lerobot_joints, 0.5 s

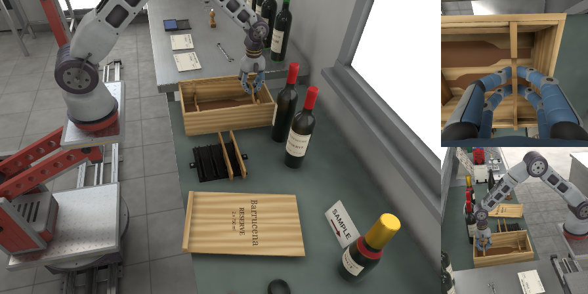R joints -5 41 94 0 44 5, 871 52 108, 2 0 -100, 100 -1 2, 1, tips 18 -8 145, 18 9 146, -18 8 146, -18 -9 146. Torso joints 443. Base. Camera 537 -917 835, 14 67 -73, 98 -20 1
{"j1.pos": -4.8, "j2.pos": 40.9, "j3.pos": 94.2, "j4.pos": 0.3, "j5.pos": 43.8, "j6.pos": 5.3, "grip.pos": 1, "thumb_x.pos": 18.3, "thumb_y.pos": -8.2, "thumb_z.pos": 145.4, "index_x.pos": 18.4, "index_y.pos": 8.5, "index_z.pos": 146.2, "middle_x.pos": -18.4, "middle_y.pos": 8.3, "middle_z.pos": 146.0, "ring_x.pos": -18.4, "ring_y.pos": -8.5, "ring_z.pos": 145.8, "t1.pos": 443.4, "forward.pos": 0.0, "left.pos": 0.0, "turn_left.pos": 0.0}

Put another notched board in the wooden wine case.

{"j1.pos": -4.8, "j2.pos": 46.8, "j3.pos": 94.8, "j4.pos": 0.3, "j5.pos": 37.2, "j6.pos": 5.3, "grip.pos": 0, "thumb_x.pos": 18.3, "thumb_y.pos": 24.2, "thumb_z.pos": 122.6, "index_x.pos": 18.4, "index_y.pos": -36.2, "index_z.pos": 109.8, "middle_x.pos": -18.4, "middle_y.pos": -35.0, "middle_z.pos": 109.8, "ring_x.pos": -18.4, "ring_y.pos": 36.1, "ring_z.pos": 110.2, "t1.pos": 443.4, "forward.pos": 0.0, "left.pos": 0.2, "turn_left.pos": 0.0}
